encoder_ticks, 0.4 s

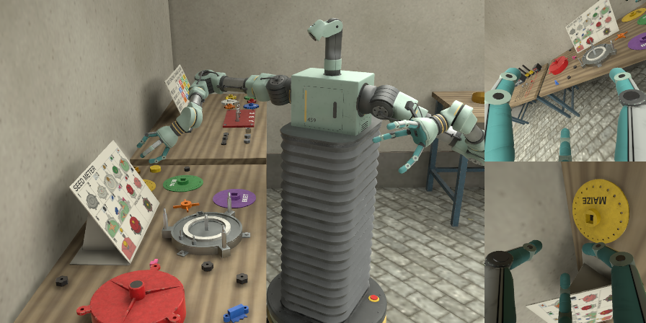R joints 61 93 -80 121 46 -80 -12, 434 -618 155, 58 -58 -57, 27 80 -54, 68, tips 0 -49 147, 34 19 147, -33 19 147. L joints -28 61 60 135 -87 68 -132, 364 339 333, 71 -64 -29, -69 -72 -11, 142, tips 0 82 147, 71 -41 147, -71 -41 147. Torso joints 372. Base. Camera 1769 741 844, -77 -52 -37, -55 84 -3
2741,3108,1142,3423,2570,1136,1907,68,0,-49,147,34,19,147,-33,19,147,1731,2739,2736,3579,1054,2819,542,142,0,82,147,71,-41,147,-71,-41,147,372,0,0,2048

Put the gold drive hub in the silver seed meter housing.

2727,3151,1131,3266,2694,1273,2116,46,0,-31,147,26,16,147,-26,15,147,1731,2739,2736,3579,1054,2819,543,142,0,82,147,71,-41,147,-71,-41,147,372,0,0,2048
